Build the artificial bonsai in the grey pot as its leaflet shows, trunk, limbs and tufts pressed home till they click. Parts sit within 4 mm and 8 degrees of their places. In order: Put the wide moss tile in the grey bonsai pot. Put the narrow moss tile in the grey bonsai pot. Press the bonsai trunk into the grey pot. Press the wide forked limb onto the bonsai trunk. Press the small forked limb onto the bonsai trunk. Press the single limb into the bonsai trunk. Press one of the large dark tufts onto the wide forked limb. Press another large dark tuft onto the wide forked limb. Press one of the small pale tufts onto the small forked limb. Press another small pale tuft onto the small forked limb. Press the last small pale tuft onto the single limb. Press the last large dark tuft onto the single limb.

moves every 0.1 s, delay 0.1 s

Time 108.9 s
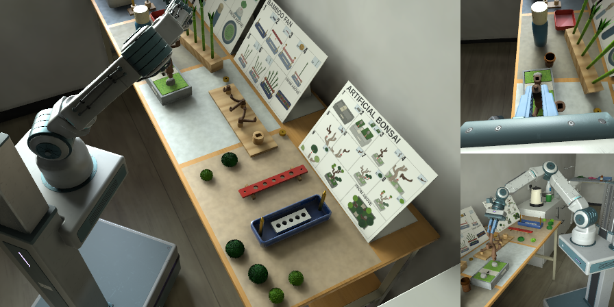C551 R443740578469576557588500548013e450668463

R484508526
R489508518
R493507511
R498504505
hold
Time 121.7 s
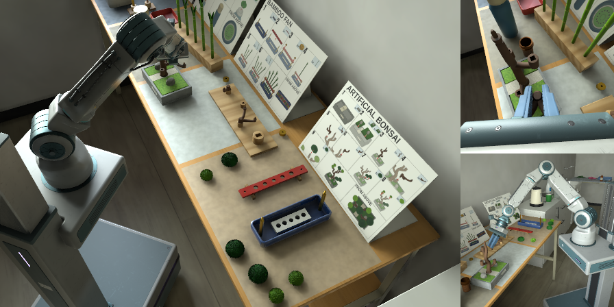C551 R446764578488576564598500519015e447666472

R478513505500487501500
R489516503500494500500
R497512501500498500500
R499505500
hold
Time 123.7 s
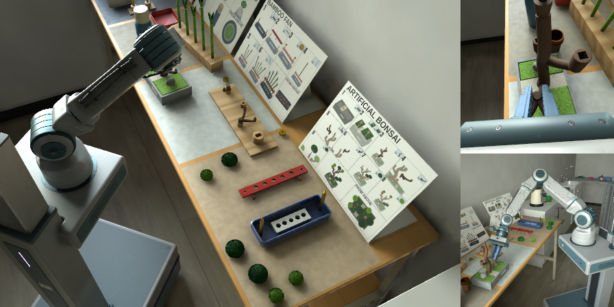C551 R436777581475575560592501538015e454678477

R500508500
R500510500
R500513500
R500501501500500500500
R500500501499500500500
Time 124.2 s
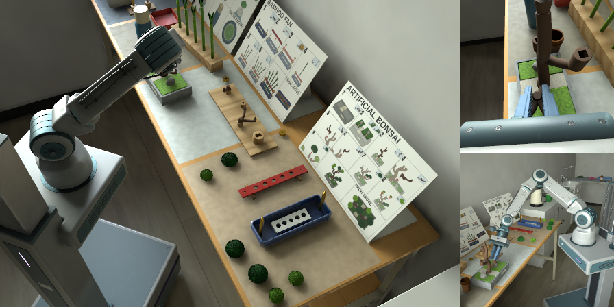C551 R436777581475575561593500538015e455678477

hold
hold
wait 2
R500499500
R500497500
hold
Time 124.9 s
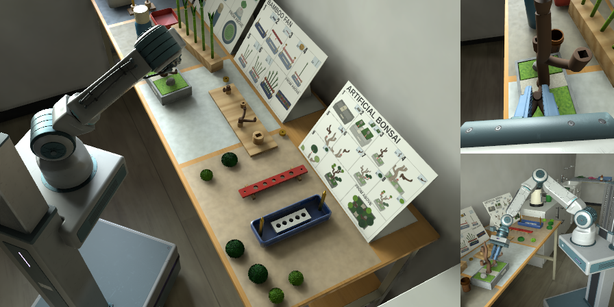C551 R436777581475575561593500538015e454678477

hold
R500500500
hold
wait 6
R500500500500500500514
hold
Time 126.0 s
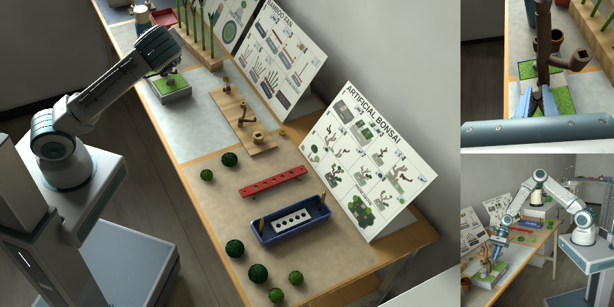C551 R436777581475575561593500538015e454678477

hold
hold
R500498499
R501488496
R504478491
R510471485498502500500
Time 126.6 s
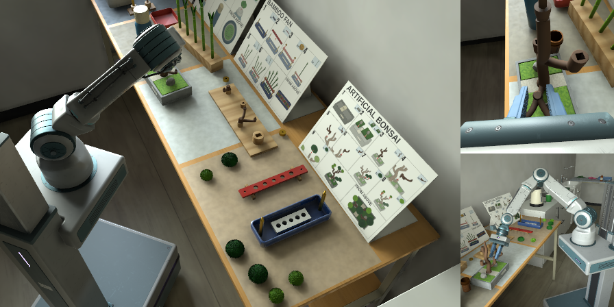C551 R436774580475575561593500538029e454677476

R517471480496506501500
R528479476491512503500
R537490473487517505500
R543499473485520506500
R543504474484521505500
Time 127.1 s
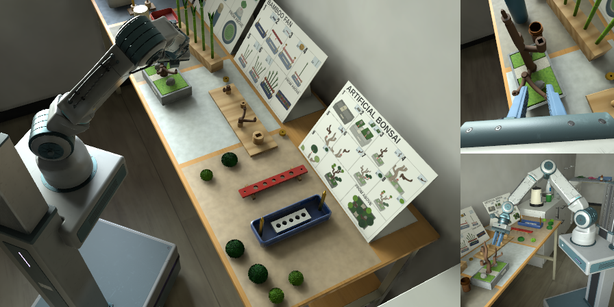C551 R449764568482583553598509519029e447665467

R542507474484521505500
R542508475484521505500
R542509474484521505500
R542509474484521505500
R541509474483521505500
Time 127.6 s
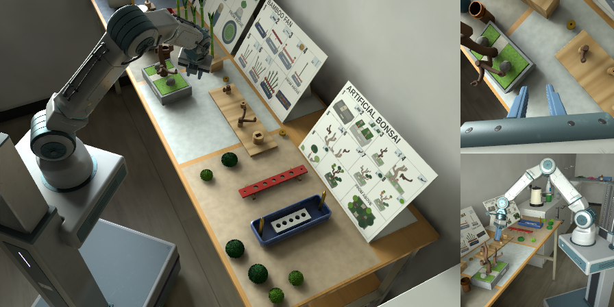C551 R471768554489594534596519477029e442661472

R541509474483521505500
R540509475484521505500
R540509474484521504500
R540509474484521504500
R539509474484521505500
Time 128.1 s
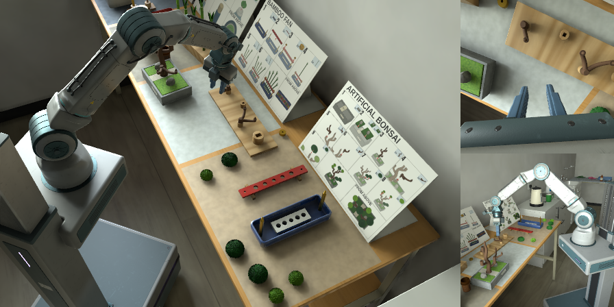C551 R492772540488599510577515439029e445668481

R537510475484521505500
R534511477485519504500
R528513481488516503500
R522515484491512503500
R511517490494507502500
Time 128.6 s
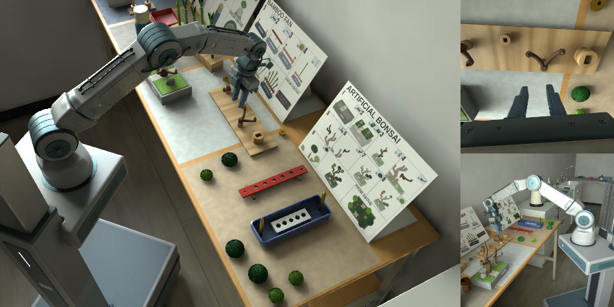C551 R509778528479597490552503414029e453684488

R503518496
R499511499
R499504499
hold
hold
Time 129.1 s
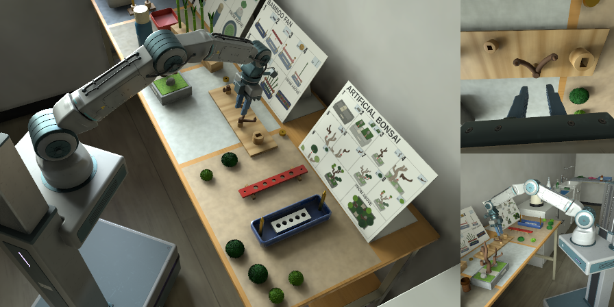C551 R511784526478597488548500412029e456691490

R499509500
R498519500501500500500
R496526499e506510499
R497526498e507511498
R497521498
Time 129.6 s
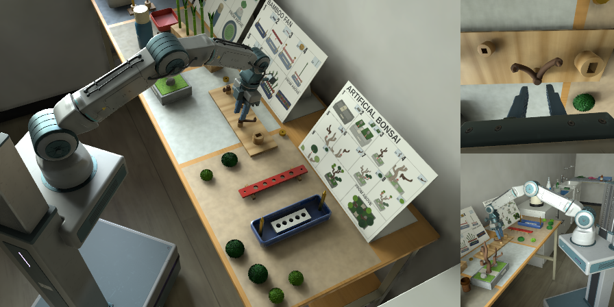C551 R509792526477597488548501412029e457693490

R498515499
R499508500
hold
R500500500
R499499500500500500470
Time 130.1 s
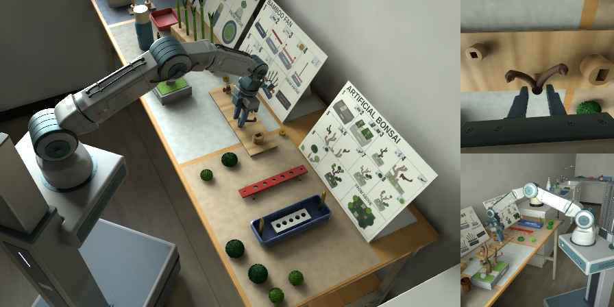C551 R509797526478597488548501412029e459696490

hold
R500500500
hold
hold
R500500500501500498500
R500500499502500496500
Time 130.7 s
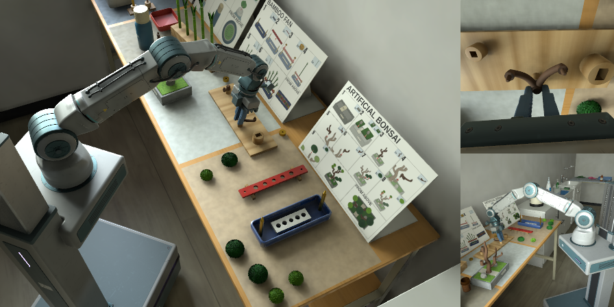C551 R509797526478597489548501412015e459696490

R500496499502500496500
R500490500
R500484500
R500481500
R499481500
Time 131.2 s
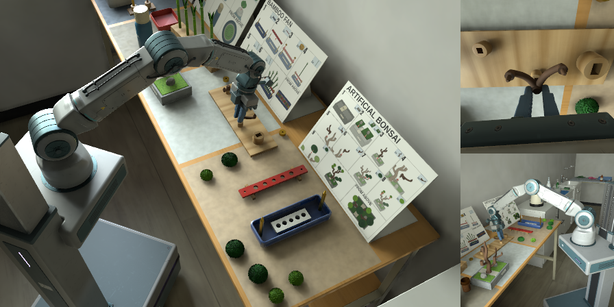C551 R509793526482598490548500412015e457691489

R500483500
R500489500
hold
hold
hold
R493495509500497499500
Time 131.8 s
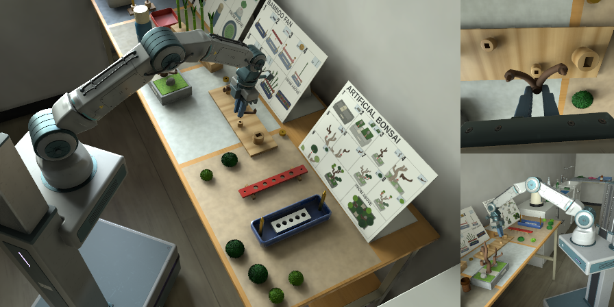C551 R509787525482598490548500412015e455687488

R486490518501494499500
R479484528501490498500
R476482532501488498500
R473479537502486497500
R471478539502485497500
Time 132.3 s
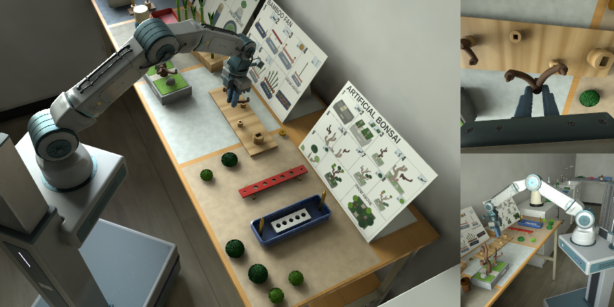C551 R502782536486598490559500419015e450682492

R470477541502485497500
R470477541502485498500
R469477541502485498500
R469477541502485497500
R469478541502484497500
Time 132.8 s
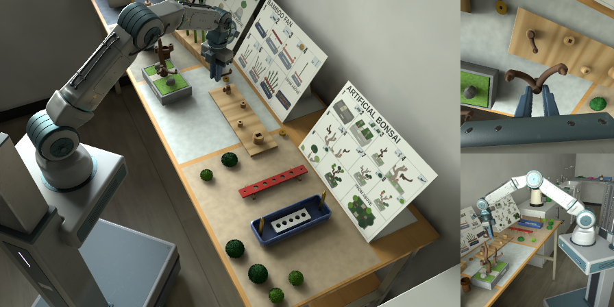C551 R486770557493599490578499438015e440676500

R469478540503484497500
R468478540503484497500
R468478540503484496500
R467479541503483496500e484500514
R467479541503483497500
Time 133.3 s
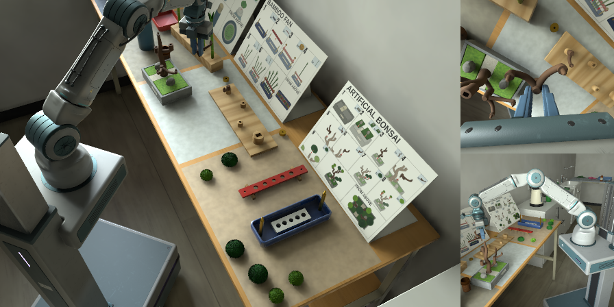C551 R471758578502600494593496463015e430673508

R466480539503483497500
R465481538503482496500
R465482536503481496500
R466484534503481497500
R467487530502482497500
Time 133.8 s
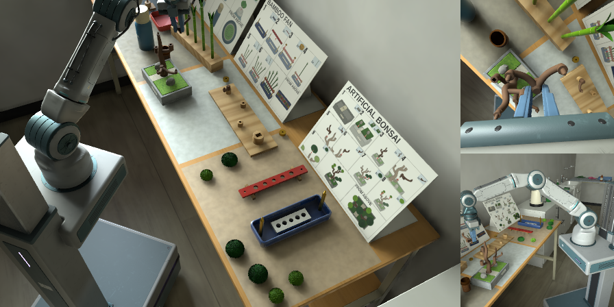C551 R453748598509600501599491494015e421674516

R468489526501482497500
R470493519499481497500
R474498512497481498500
R478505501494483499500
R484510490491484500500
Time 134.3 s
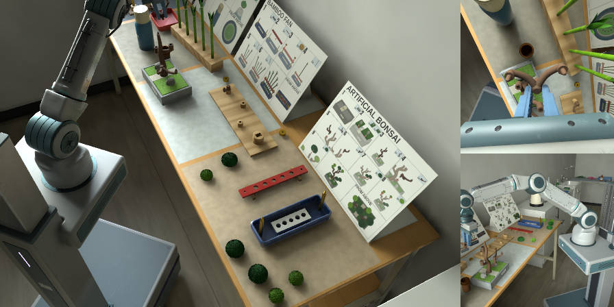C551 R438744611513599504595487527015e413677522

R489516480488486502500
R494520474487488502500
R497523474487489502500
R498523477489491502500
R499523486493495501500
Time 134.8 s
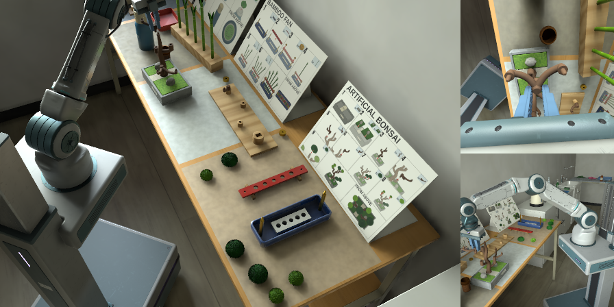C551 R432752601511599488586497551015e413678523

R500520494
R500512499
hold
hold
hold
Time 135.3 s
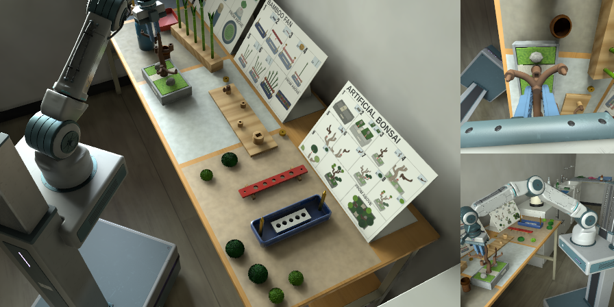C551 R432760598511598482583501555015e414680524

R500501500
R500503499499500500500
R500505499
R500506499499500501500
R500506500
R501506500
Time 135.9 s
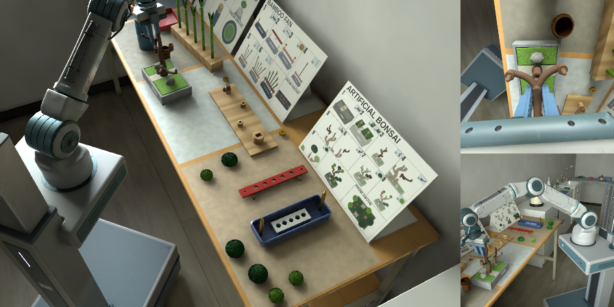C551 R432762597510598481583502555015e414681524

R500505500
R500505500
R500505500
R500506500e504504500
R500506500
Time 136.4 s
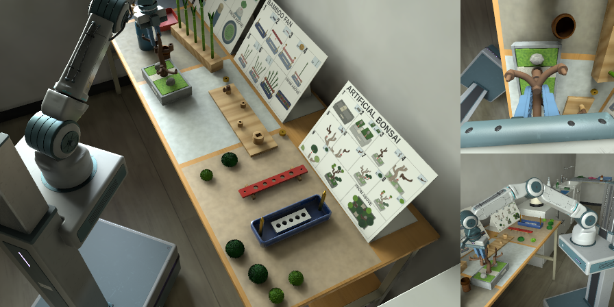C551 R432765597510598481583502555015e414682525

R500506500
R500506500
R500506500
R500505500
R500506500
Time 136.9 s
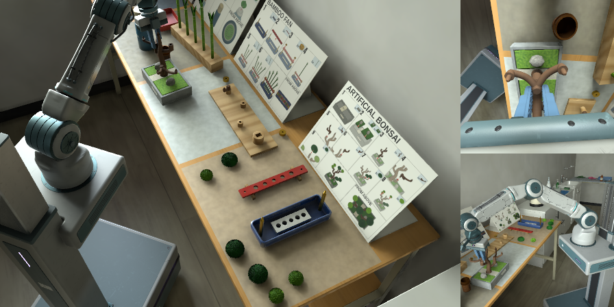C551 R432768597510598481583502555015e415684525

R500509500
R500511500
R500513500
R500515500
R500501501
hold
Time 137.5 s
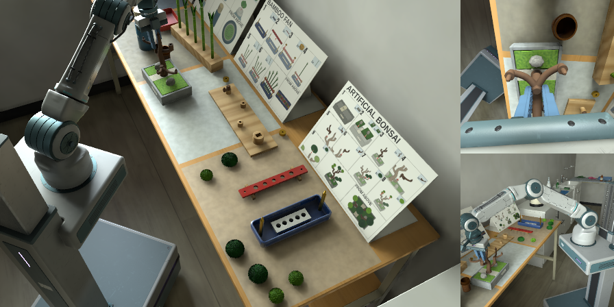C551 R432768597510598482583501555015e415684526

hold
hold
hold
hold
R500499500
R500497500
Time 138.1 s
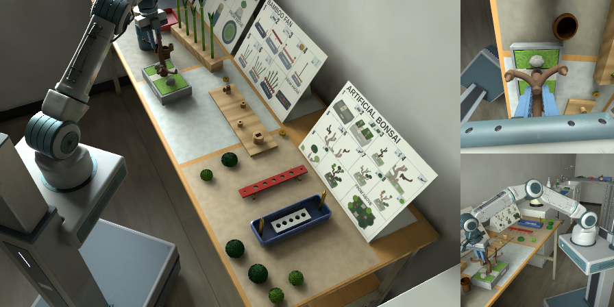C551 R432768597510598481583502555015e415684526

hold
hold
R500500500
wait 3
R500500500500500500514
hold
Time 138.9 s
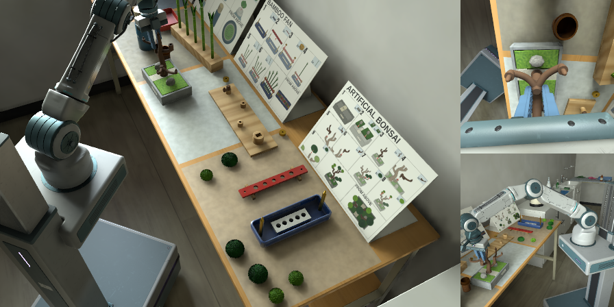C551 R432768597510598481583502555016e415684525

hold
hold
R500495500
R499484501
R498472503501501500500
R498463505502503501500
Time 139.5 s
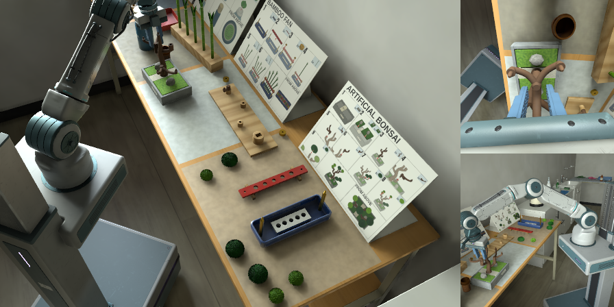C551 R432764598510598481583502555029e415683525

R501462507505507502500
R506469510510514503500
R511480510514519504500
R517490509516521505500
R522497505517522504500
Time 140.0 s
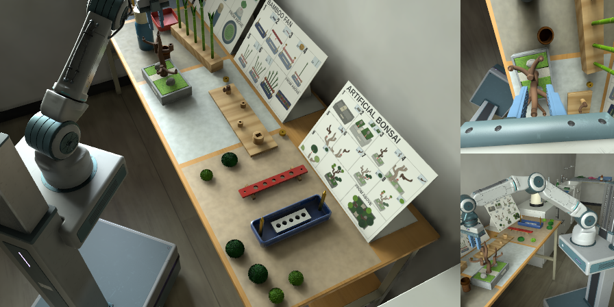C551 R434749602503600496593499536029e415677520

R530501499518522503500
R536503492518522501500
R543505486518522500500
R547507482518521499500
R552509478518521498500
